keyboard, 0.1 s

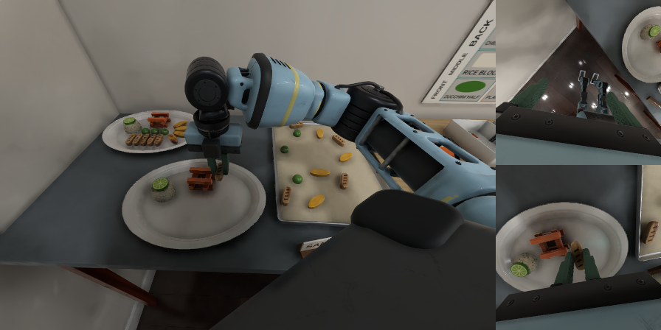R -69 339 321, 0 100 0, 100 0 -8, 19. L -353 115 2, 1 100 0, 85 0 53, 110. Base. Head -32 45. Camera 425, 0 71 70, 100 0 0

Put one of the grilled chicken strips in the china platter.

R> a20 s14 x2
